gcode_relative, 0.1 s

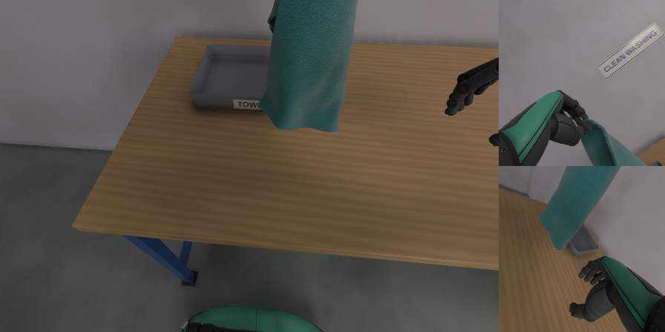R 428 -296 203, 7 4 -100, 81 57 8, 51, tips 14 14 125, 21 80 126, 4 81 125, -13 81 122, -28 83 109. L 528 -33 631, 69 -8 -72, -71 9 -69, 1, tips 14 -41 122, 21 -58 125, 4 -57 125, -12 -52 121, -27 -54 109. Base. Head 5 45. Camera 150 7 448, 58 6 -81, 9 -100 -1

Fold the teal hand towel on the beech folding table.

T1 G91 G1 X0.0 Y0.0 Z0.0 A0.0 B0.0 C0.0 S51.7
T2 G91 G1 X1.0 Y-2.9 Z3.6 A-0.3 B-0.3 C1.7 S0.0
